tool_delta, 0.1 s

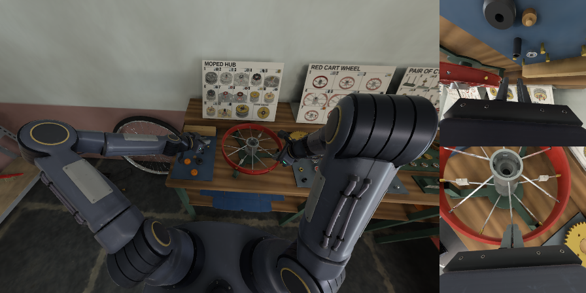R 263 600 405, -25 89 37, 59 -16 79, 2. L -69 596 505, 55 58 60, -74 0 67, 18. Base. Head 5 52. Camera 679, 0 79 62, 100 0 0

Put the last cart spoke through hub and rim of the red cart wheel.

R499500500500500500498 L514501519499499499500 B500500500
